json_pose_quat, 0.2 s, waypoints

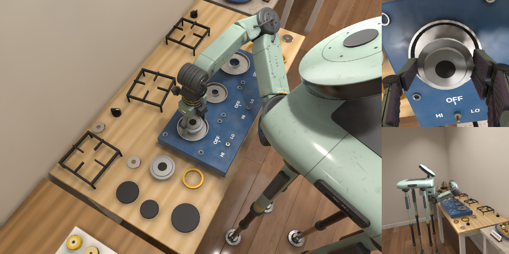R 456 175 107, 0 0 -100, 15 -99 0, 75. Base. Camera 59 518 983, 38 -32 -87, -65 -76 0
{"arm": {"position": [0.456, 0.175, 0.107], "rotation": [0.001, 0.997, 0.076, 0.002], "gripper": 0.075}, "base": [0.000, 0.000, 0.000]}

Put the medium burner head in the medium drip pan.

{"arm": {"position": [0.456, 0.175, 0.102], "gripper": 0.069}}
